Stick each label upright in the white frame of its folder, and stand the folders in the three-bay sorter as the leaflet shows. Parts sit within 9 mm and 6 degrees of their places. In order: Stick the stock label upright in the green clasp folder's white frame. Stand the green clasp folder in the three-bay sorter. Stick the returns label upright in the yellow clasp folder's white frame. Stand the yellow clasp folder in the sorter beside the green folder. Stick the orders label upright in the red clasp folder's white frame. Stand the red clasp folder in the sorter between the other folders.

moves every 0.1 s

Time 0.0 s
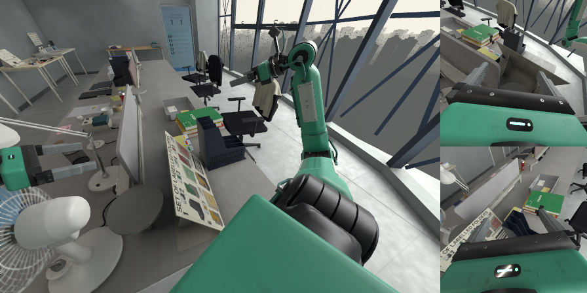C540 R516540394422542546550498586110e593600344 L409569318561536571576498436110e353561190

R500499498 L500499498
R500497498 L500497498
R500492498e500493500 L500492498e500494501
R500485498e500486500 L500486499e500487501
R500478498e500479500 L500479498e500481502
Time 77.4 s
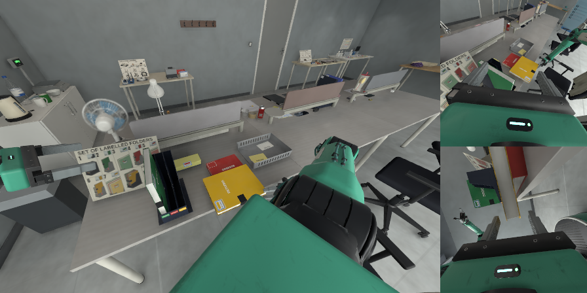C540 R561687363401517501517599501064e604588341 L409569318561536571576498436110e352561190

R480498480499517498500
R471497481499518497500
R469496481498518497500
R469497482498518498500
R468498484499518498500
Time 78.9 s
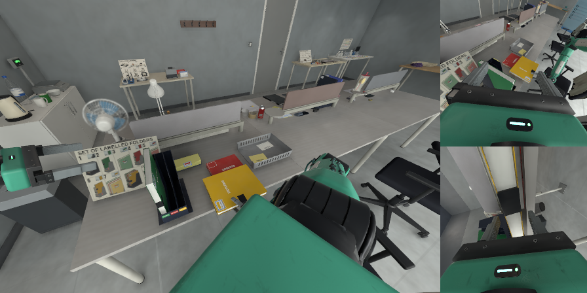C540 R515687352438518577508598483064e600604336 L409569319561536571576498436110e353561190

R491499511
hold
hold
hold
hold
hold
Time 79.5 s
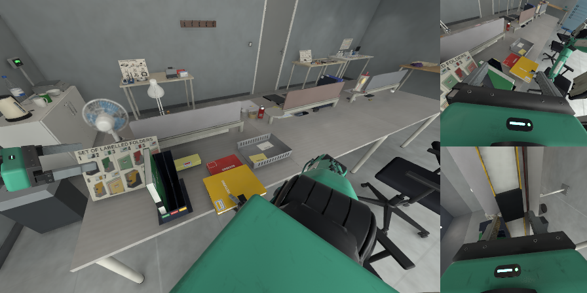C540 R513687355440518578507598483064e599606336 L409569319561536571576498436110e353561190

R500499499501500500460
R500499499501500500460
R500499499500500500460
R500500499500500500490
R500495500498499499490
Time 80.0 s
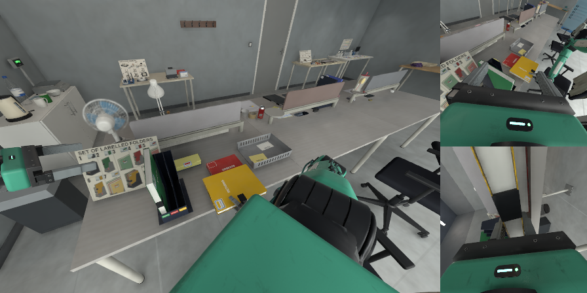C540 R512686356439514578505599487034e599607336 L409569319561536571576498436110e353561190

R499481502497499498490
R497467503494499498490
R493460503488499497490
R487454500488500502490
R481449494494501510490e501475511
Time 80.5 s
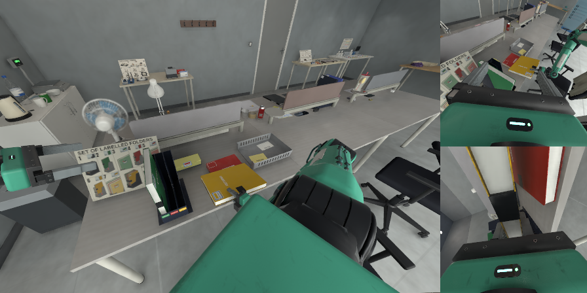C540 R508668356439523576503596474028e603591340 L409569318561537571576498436110e353561190

R478451487498502516490
R477455486500502518500
R478461486500502519500
R479466485500502519500
R480471483499503518500
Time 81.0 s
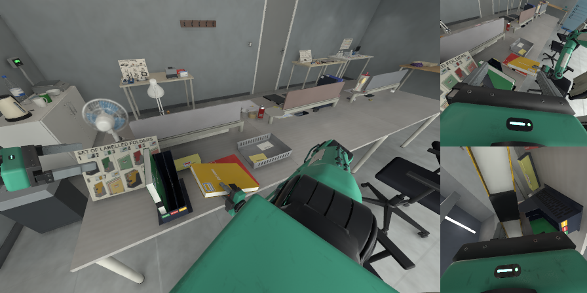C540 R497647349437505578471591471028e601593341 L409569318561537571576498436110e353561190

R480477482499503518500
R481481481499502518500
R481485481498502518500
R482488481497502518500
R482489481497502518500e483534489
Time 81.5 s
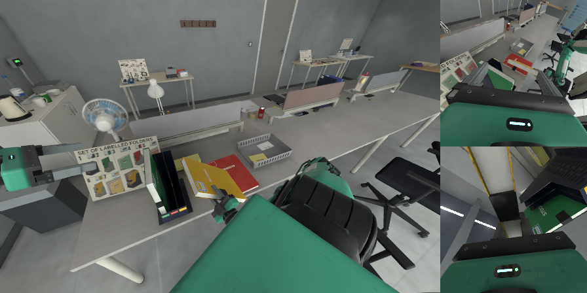C540 R487640340442490581442574467028e596609336 L409569318561537571576498436110e353561190

R481489481497501517500e481532490
R480487482496501517500
R480484483496501517500
R480480483496501518500
R480476484496500518500
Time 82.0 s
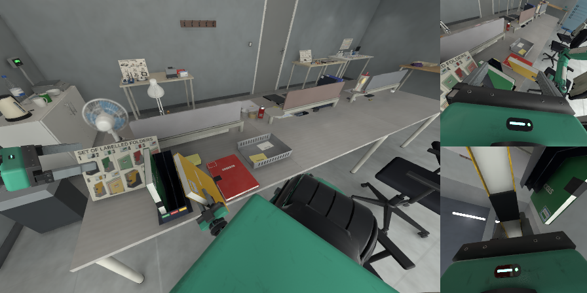C540 R476632331449481584421548462028e586626329 L409569318561536571576498436110e353561190

R479473486496500517500
R478470487495501517500
R478467487495501517500e466525489
R477463488495500518500e463524490
R477461489495500518500e459523489
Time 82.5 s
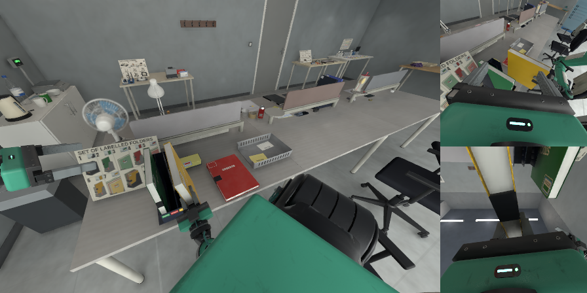C540 R464616325456476587410517460028e571639323 L409569318561536571576498436110e353561190

R480463490496500516500e460519489
R485470492498500512500e466513490
R491480495499500508500e477508495
R497490497e488503499
R500496499e496500501
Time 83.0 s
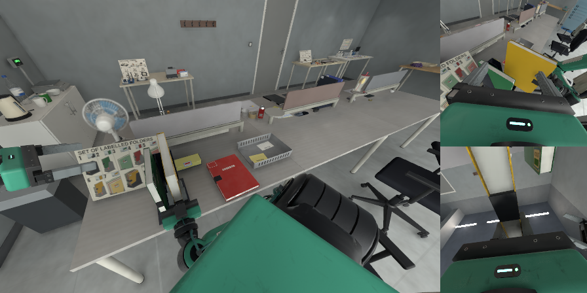C540 R459605323461474588409501459028e557646319 L409569318561536571576498436110e353561190

Re499499501
hold
R499500504502500501500
R496502513502501502500
R491504524
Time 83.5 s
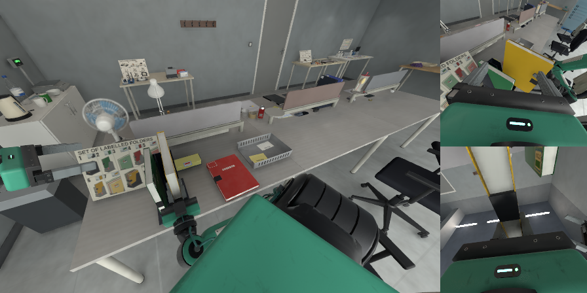C540 R457606327462473588408500460028e557645320 L409569318561536571576498436110e353561190

R487506533503500501500e498487519
R484507538503500501500e498486522
R484507539504500502500e497487519
R487507533e496490515
R490506524e496493511
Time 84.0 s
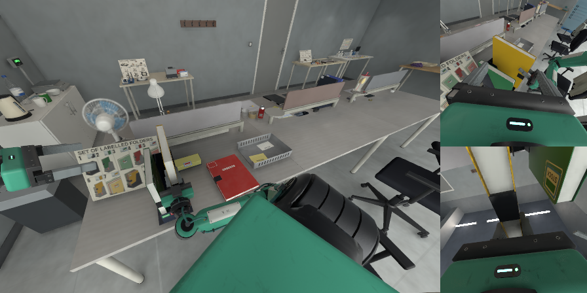C540 R449611345462470587408499460028e557640328 L409569318561536571576498436110e353561189

R493507517e497496506
R495511513e498498503
R498517509
R500523504
R501528501
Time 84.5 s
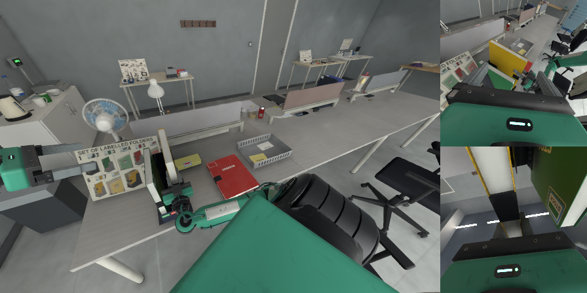C540 R447621351462471588408499460028e557639329 L409569318561536571576498436110e353561190

R501532501502500500500e501503495
R500533501501500500500e499503495
R500535502500500500500e498504494
R500532501500500500500e498505493
R501525500500500499500e498504495
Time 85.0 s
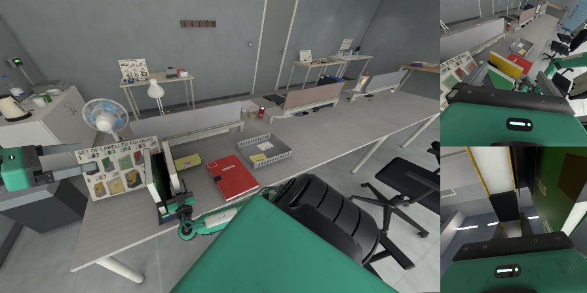C540 R447639352461472588408500460028e558642326 L409569318561536571576498436110e353561190

R501517499e497503496
R501512499e497503497
R501511499e497503497
Re497503498
hold
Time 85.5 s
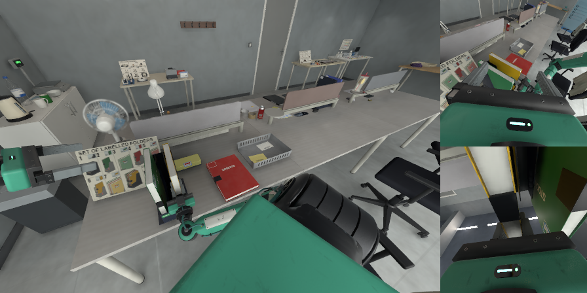C540 R446641353461472588408500460028e557642326 L409569319561536571576498436110e352562191

R501511498500500500500
hold
hold
R500499501501500501500
hold
hold
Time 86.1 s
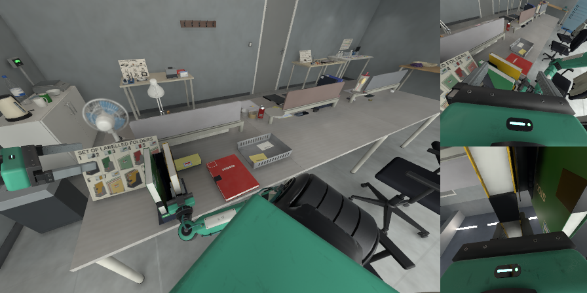C540 R446641352461472588408500460028e557642325 L409569319561536571576498436110e353561190

hold
hold
R501498499502500501500
hold
hold
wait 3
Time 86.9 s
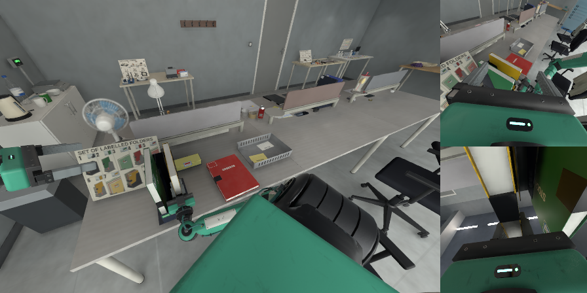C540 R447641352462472588408500460028e557642325 L409569318561536571576498436110e353561190

hold
hold
R501499499500500500512
hold
hold
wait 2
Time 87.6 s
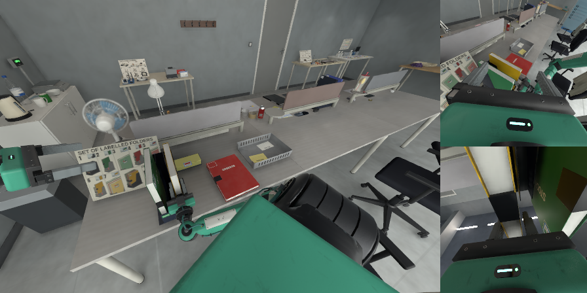C540 R447641352462472588408500460040e557642325 L409569318561536571576498436110e353561190

R505505489498500500500
R512512475
R517512464
R519508460500500499500
R520504467500500494500e513502490
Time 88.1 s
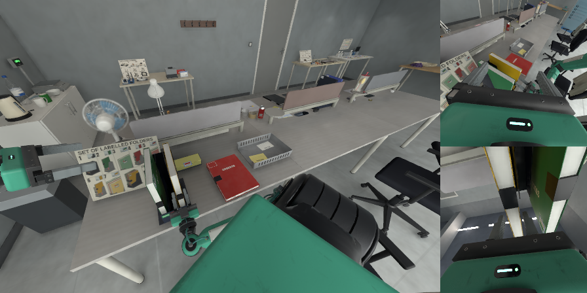C540 R452645339461474588408500460040e561645318 L409569318561536571576498436110e353561190

R522502478501500488500e518495500
R522501491502499484500
R520502500501499482500
R517502506501499482500
R514502508501499481500
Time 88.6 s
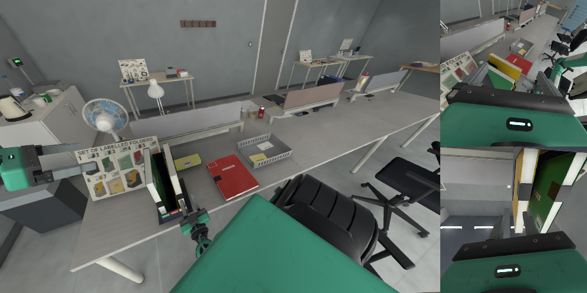C540 R462647335454485587413526459040e572640321 L409569318561536571576498436110e353561190

R512502511501498481500
R510502513501497481500
R508502517500497482500
R506503520500497482500
R503504523500497481500e506478521
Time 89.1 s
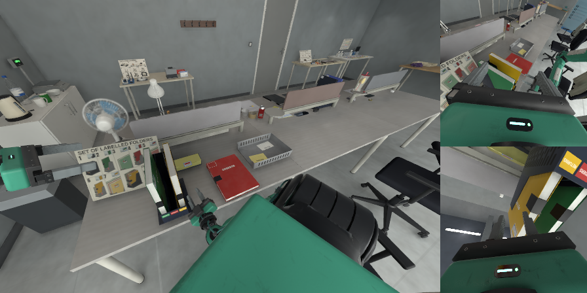C540 R467648343447501585429554455040e581629329 L409569318561536571576498436110e353561190

R501505525500497481500e504477522
R499505527500496482500e502477521
R497506530500496482500
R495507533500495481500
R493508536500495481500
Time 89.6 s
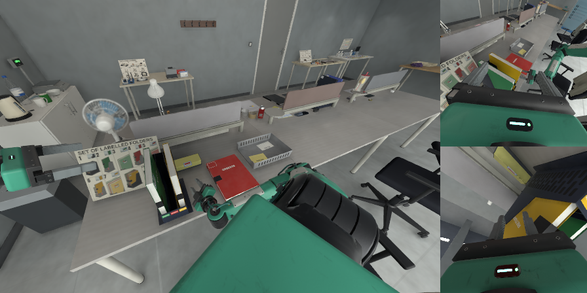C540 R466652358445520581454574451040e582618340 L409569318561536571576498436110e353561190

R491510538499494482500
R489511540499493482500
R487514542500493482500
R486516543500492482500e485486517
R485519543500491483500e482488517
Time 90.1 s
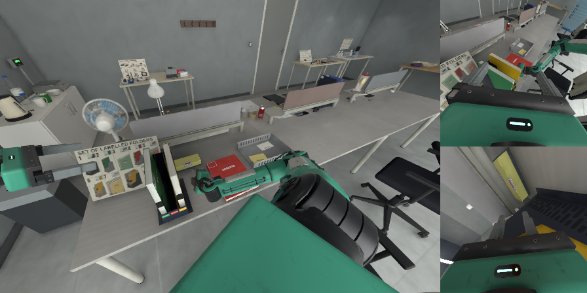C540 R460659380445538574487584447040e578609349 L409569318561536571576498436110e353561190

R485521544500491484500e480491515
R485527542500490484500
R485530539501489485500
R488528532501489488500
R492523522501491491500
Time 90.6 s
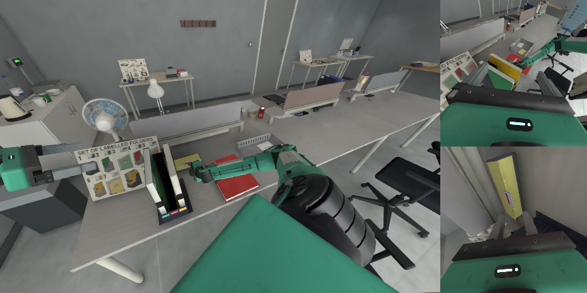C540 R452673402445552565519584449040e567607355 L409569318561537571576498436110e353561189

R497515512501494494500
hold
hold
hold
hold
